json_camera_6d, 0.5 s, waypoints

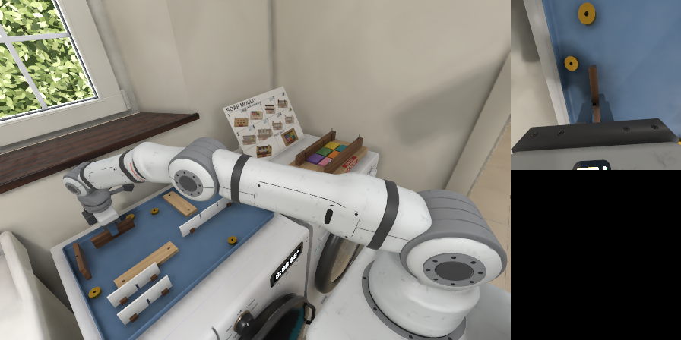R -456 190 743, -9 75 66, 73 50 -46, 11. Base. Camera 1424, -7 -84 -54
{"arm": {"position": [-0.456, 0.190, 0.743], "rotation": [0.673, -0.443, 0.592, 0.734, 0.497, -0.462], "gripper": 0.011}, "base": [0.000, 0.000, 0.000]}

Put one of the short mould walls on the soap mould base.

{"arm": {"position": [-0.428, 0.136, 0.724], "rotation": [0.725, -0.417, 0.548, 0.685, 0.522, -0.508], "gripper": 0.000}, "base": [0.000, 0.000, 0.000]}
